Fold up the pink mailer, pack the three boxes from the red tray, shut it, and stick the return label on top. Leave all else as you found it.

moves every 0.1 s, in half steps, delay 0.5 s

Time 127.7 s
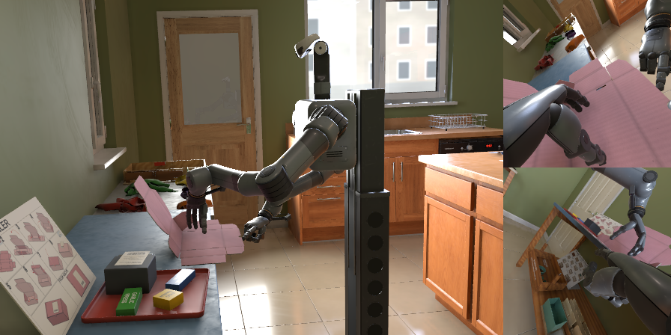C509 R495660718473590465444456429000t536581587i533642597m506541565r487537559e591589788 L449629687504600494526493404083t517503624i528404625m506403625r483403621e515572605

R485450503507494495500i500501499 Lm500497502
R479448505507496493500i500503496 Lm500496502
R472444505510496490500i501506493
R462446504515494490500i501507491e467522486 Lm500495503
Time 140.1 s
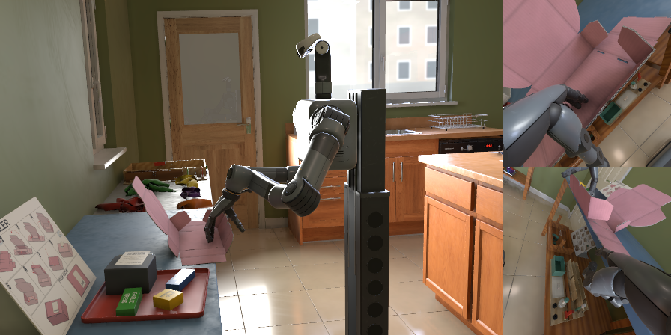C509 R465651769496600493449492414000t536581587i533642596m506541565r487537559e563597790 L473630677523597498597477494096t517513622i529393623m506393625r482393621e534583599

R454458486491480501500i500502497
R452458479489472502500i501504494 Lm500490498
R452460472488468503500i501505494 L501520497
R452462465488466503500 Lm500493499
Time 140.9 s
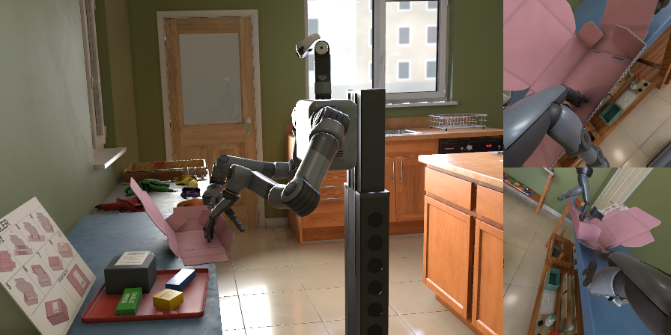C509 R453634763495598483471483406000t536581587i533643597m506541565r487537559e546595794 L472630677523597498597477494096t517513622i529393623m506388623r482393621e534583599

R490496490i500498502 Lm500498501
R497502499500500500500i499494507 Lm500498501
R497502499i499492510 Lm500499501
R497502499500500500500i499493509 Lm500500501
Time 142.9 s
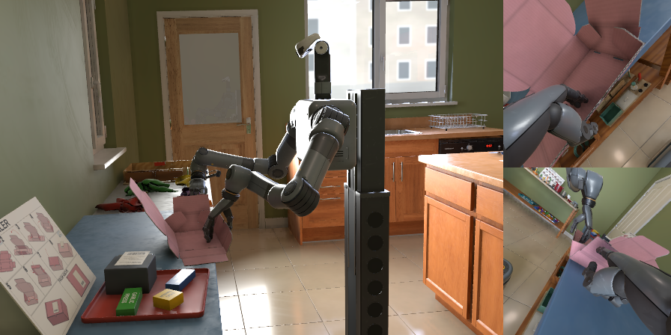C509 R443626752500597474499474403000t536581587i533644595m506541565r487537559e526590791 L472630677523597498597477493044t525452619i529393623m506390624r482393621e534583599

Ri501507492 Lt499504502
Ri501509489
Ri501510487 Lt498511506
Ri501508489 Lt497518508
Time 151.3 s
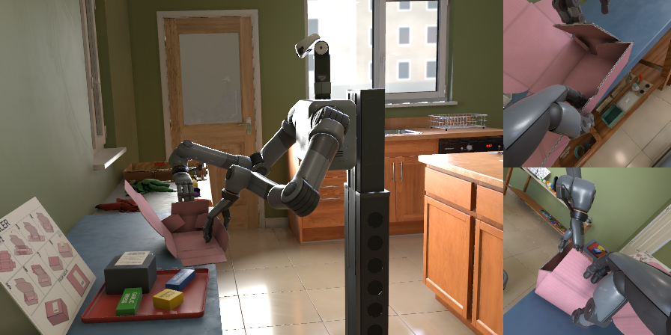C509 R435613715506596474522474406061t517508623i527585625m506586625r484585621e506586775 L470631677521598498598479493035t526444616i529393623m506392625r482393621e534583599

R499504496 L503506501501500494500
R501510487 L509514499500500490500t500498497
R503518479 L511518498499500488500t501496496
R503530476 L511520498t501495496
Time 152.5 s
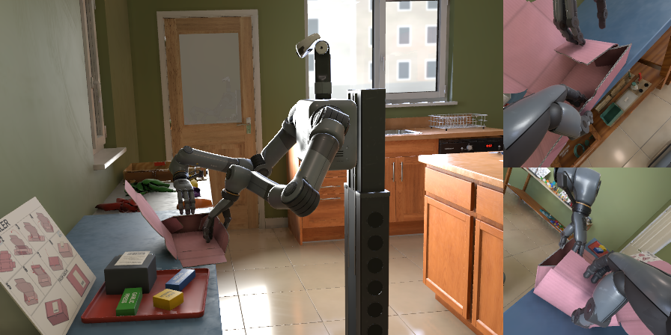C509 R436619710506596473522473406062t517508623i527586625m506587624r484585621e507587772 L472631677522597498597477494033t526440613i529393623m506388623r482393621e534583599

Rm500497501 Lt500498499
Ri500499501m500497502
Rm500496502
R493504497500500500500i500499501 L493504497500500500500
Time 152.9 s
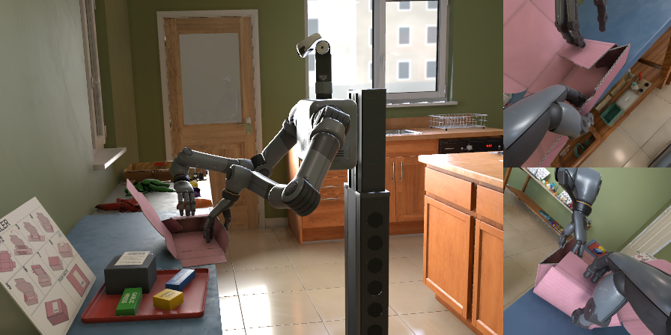C509 R436620710506596471522470407061t516508623i527585624m506586624r484585621e507587772 L472631677522597498597478494039t525446617i529393623m506387623r482393621e534583599

hold
hold
R498508501
Ri500500499 L502504499
R499512503506502498500 L500506500501500494500
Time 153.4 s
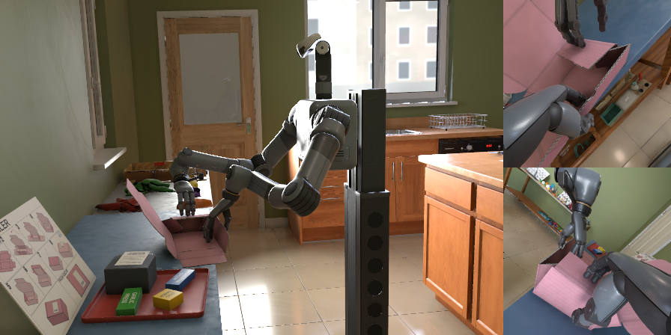C509 R436620709506595469522468408060t517508623i527585625m506585625r484585621e507588772 L472631677521598498598479494037t525444616i529393623m506389624r482393621e534583599

R502524503511502498500m500499500 L503514501500500490500
R503536505516502499500i500501500m500499500 L507524500501502487500
R503538505m500499500 L509526499501502487500
Rm500498501
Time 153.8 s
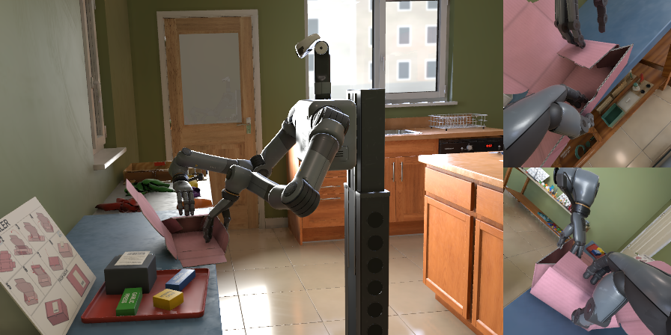C509 R436619709506595469523469408059t517508623i527584625m506584625r484585621e507588772 L471631677521598498598479494036t525444616i529393623m506391625r482393621e534583599

hold
Ri500498501m500496502
R503534501 L506524501
R497524499i500497501m500495502
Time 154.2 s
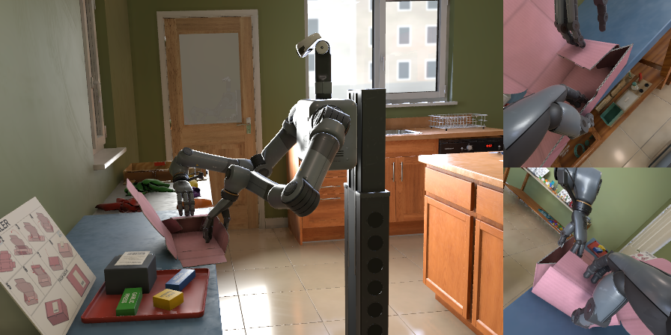C509 R436620709505596473521473406062t516508623i527586624m506587624r484585621e506587772 L471631677523597498597477494037t525444616i529393623m506389623r482393621e534583600

R491514497512496499500
R484504494m500495501
R481496494509498499500i500498500
R485496496506498498500i500500499m500497501
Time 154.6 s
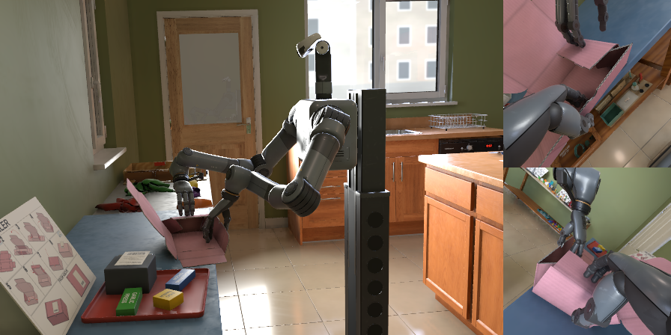C509 R436620710505596472521471406062t516508623i527586625m506587624r484585621e507587772 L471631677522598498597478494036t525444616i529393623m506389623r482393621e534583599

hold
Ri500502500m500501501
Ri500501500m500502500
hold
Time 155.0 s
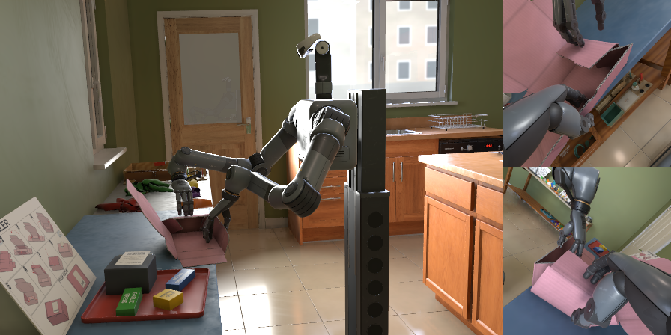C509 R434619709506597475523474406059t516508623i527584625m506583625r484585621e504585771 L471631677522598498597478494036t525444616i529393623m506389623r482393621e534583599

Rm500503500
Rm500503500
Rm500504500 Lt499507503
Rm500504500 Lt497525507
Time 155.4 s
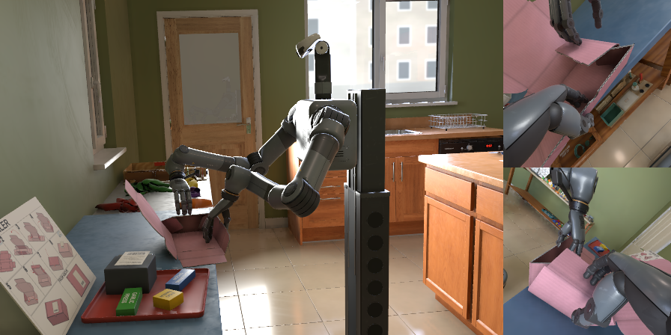C509 R433618708507597476523475406059t516508623i527585625m506582625r484585621e503585770 L471631677522598498597478494036t525444616i529393623m506390623r482393621e534583599

Rm500504500 Lt497524507
R496506498m500504500 L507524500t495534506
Rm500504500 Lt494542502
Rm500504501 Lt495537499
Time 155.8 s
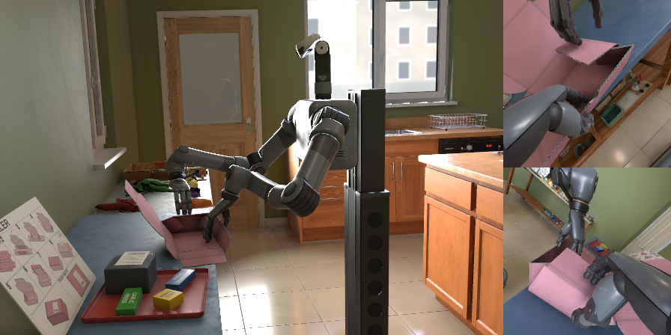C509 R433618709507597477523476406059t516508623i527585624m506583625r484585621e503585770 L471631677522598498597478494037t525445617i529393623m506390623r482393621e534583600

Lt496528496
hold
hold
hold
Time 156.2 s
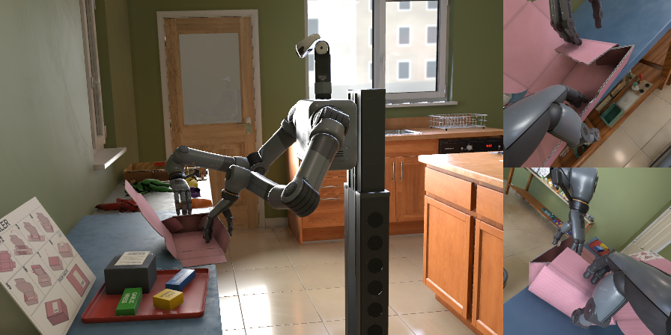C509 R433618708507597477523476406060t516508623i527585624m506585624r484585621e503585770 L471631677522598498597478494085t518493626i529393623m506390623r482393621e534583599

L510478500
L513432501
L504396502
Rm500500501 L504394502
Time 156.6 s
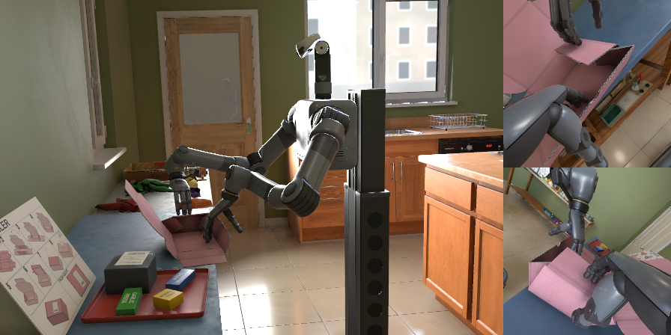C509 R433618708507597477523476406060t516508623i527585624m506585624r484585621e503585770 L471631677522598498597478494096t516513622i529393623m506390623r482393621e534583599

L504432502
hold
Rm500499500 L499496498e493492497
hold
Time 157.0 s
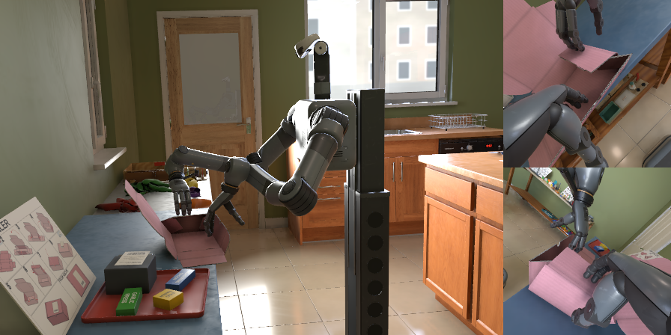C509 R433618708507597476523475406061t516508623i527585624m506588625r484585621e503585770 L473616677527596499596473494096t516513622i529393623m506392625r482393621e531581599

Rm500498500
R501504502 L499500503501500502500t501494502i500503501m500504499r500503500
L495500521503502515500t501488502i499508501m500509499r501509500
Rm500498500 L492502537505506528500t501486501i499513501m500512499r501512500
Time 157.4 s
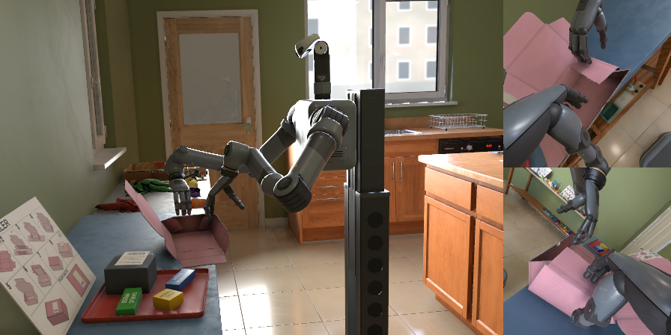C509 R433618708507597476523475406061t517508623i527585624m506587625r484585621e503585770 L474610677528596498596472493096t516513622i529393623m506392625r482393621e528579599

L489504544506508537500i499513500m500512500r501512500
L487506545507508539500t500494500i499512500m500513500r501512500
Rm500498500 L489506544506508537500i499513500m500513500r501512500
L489506544506508537500t500497498i499506500m500512500r501512500
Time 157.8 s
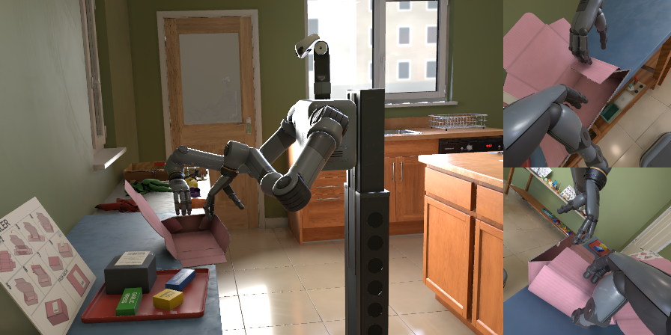C509 R433618708507597476523475406061t517508623i527585624m506586625r484585621e503585770 L473610679523597499597477492094t516508623i529398624m506397624r482397621e528579599

L489504544508508536500t500491499i500505500m500505500r500505500
L489506544509508538500t500493500i500501500r500504500
L489506544507506539500t500490500i499508500m500503500e507514514
Rm500498500 L486508543506506537500t500498500i500502500m500502500
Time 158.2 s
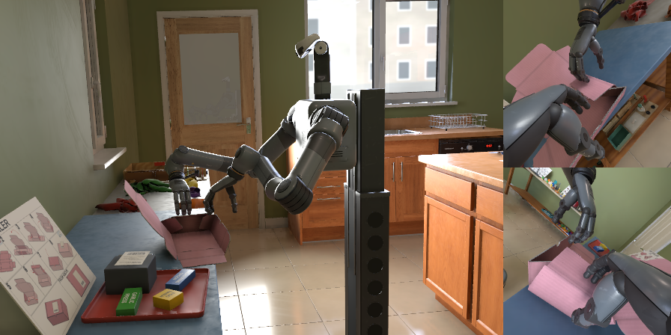C509 R433618708507597476523475406061t517508623i527585624m506586624r484585621e503585770 L469611689496600503599504486066t517497624i527415625m506413624r484413621e530582601

L484510545508508536500t500495500i500502500
L484518547506508534500t500499500i500498500
Rm500498501 L484528545504506524500i500499500
L482534537503504512500
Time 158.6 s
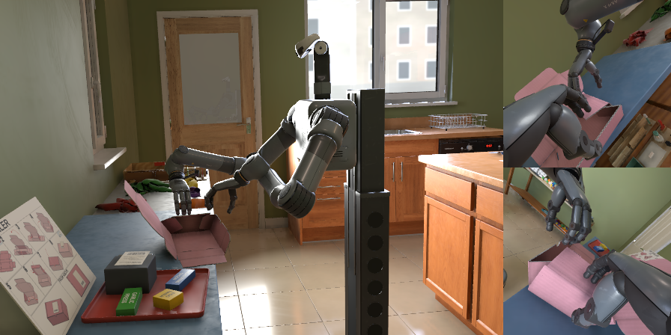C509 R433618708507597476523475406060t517508623i527585624m506585624r484585621e503585770 L466611698469595508593532482052t517488623i527420625m506419624r484420621e532586604

L476528519
L471520503501500502500e486496507
L468510495
L470508491
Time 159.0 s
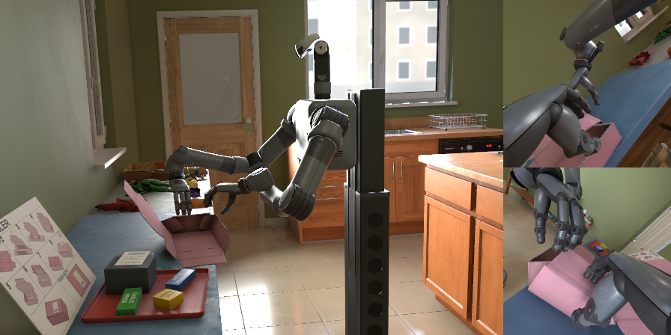C509 R433618708507597476523475406060t517508623i527585624m506585624r484585621e503585770 L462614709448584514582554479048t517485623i526421625m506421624r485421621e532590610

L476512492
L484518494
L491524497
L498528497t499498500
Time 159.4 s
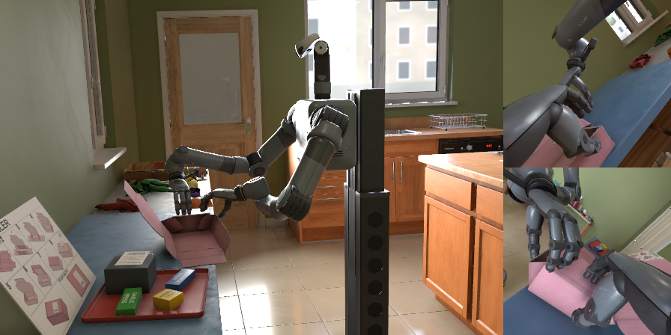C509 R433618708507597476523475406060t517508623i527585624m506584625r484585621e503585770 L456619711446583515580556479049t517486623i526421625m506421624r485421621e530590613

Rm500501500 L498526497t499497500
Lm500501500r501506500
hold
Lr501508500
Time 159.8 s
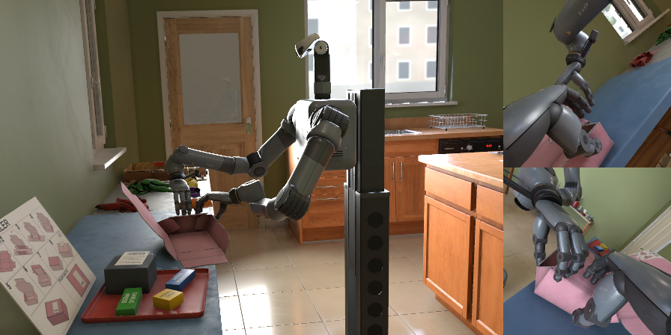C509 R433618708507597477523476406059t517508623i527585624m506584625r484585621e503585770 L453621710445582515580557479050t517487623i526421625m506421624r484418621e529590613

Rm500501499 Lt500492500r501509500
Lt501484500
Rm500501500 Lm500502500
Lt501488500
Lt500492500r501510500
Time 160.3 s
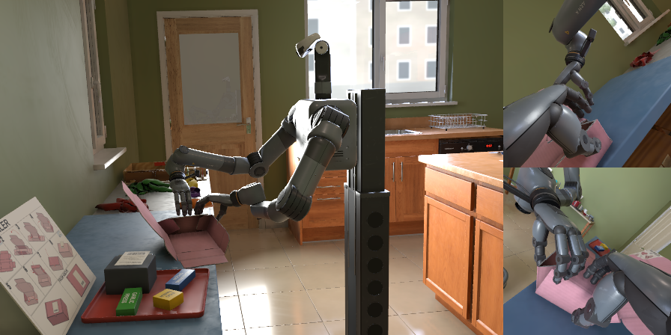C509 R434618708507597477523476406060t517508623i527585624m506584625r484585621e503585770 L453622710444582515579558479049t517486623i526421625m506420624r484416621e530590613

Lt499494499
Lt499494499
hold
hold
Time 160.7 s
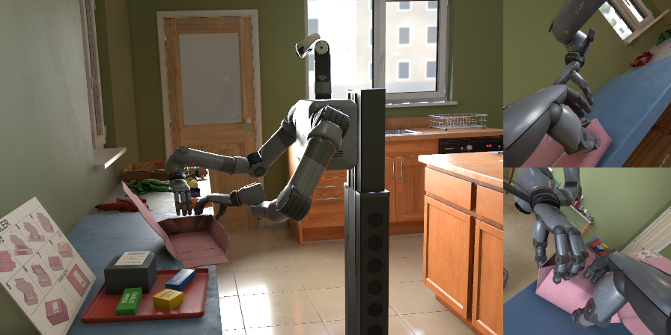C509 R433618708507597477523476406060t517508623i527585624m506585624r484585621e503585770 L453623710444582515579558479043t518480625i526421625m506418624r484415621e530590613

hold
R491464518
R485426535500502500500
R475420531500514500500
R469438519502526499500 L497516499
R467458505502532499500 L496516501
R467472498503534501500 L495516503
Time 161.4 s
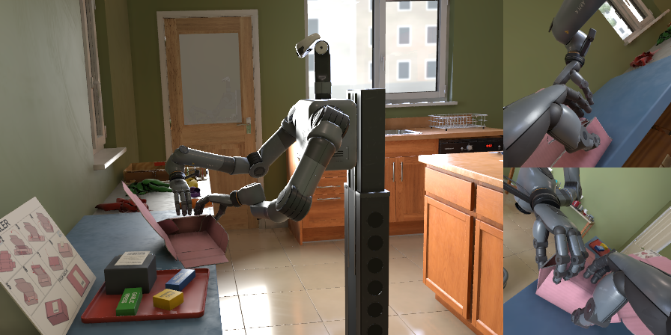C509 R434618709507597477523476406060t517508623i527585624m506586625r484585621e502584771 L453623710444582515579558479043t517480625i526421625m506418624r484415621e530590613

R469482497504534499500 L495516506
R469484497504536499500 L494514509
R469484497503536501500 L492514510
R469484494503536501500 L494514509
